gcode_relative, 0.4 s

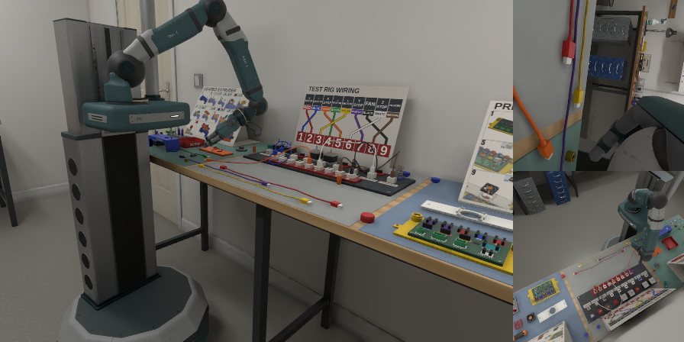R 176 245 65, -74 -20 -64, 26 -97 0, 9, tips 15 30 125, 15 64 125, 6 44 74. Base. Camera 1022 -576 297, -58 77 -27, 79 61 3

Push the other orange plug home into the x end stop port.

G91 G1 X-0.9 Y0.5 Z-1.9 A0.0 B0.0 C0.0 S8.9
